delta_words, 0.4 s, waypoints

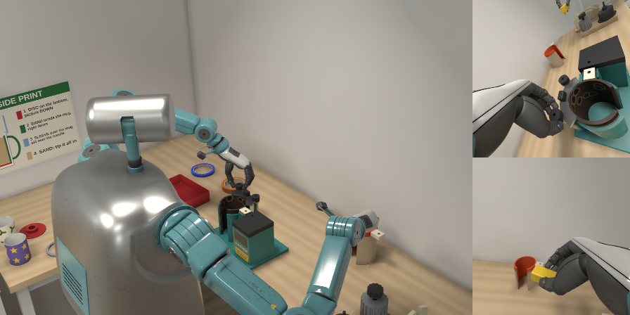R 277 930 1292, -12 76 64, 91 -17 37, 19, tips 15 29 124, 21 62 125, 4 63 125. L -42 1009 1683, 0 100 0, -98 0 19, 23, tips 15 -27 125, 25 -65 125, 6 -64 126. Base. Camera 1172, -2 47 88, 100 5 0

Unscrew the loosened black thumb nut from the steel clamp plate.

R left 1 ccw 1 close 15t501517495i499491497m501494498 L down 1 near 1 ccw 26 close 17t502485496i498509498m500506497 B500500500
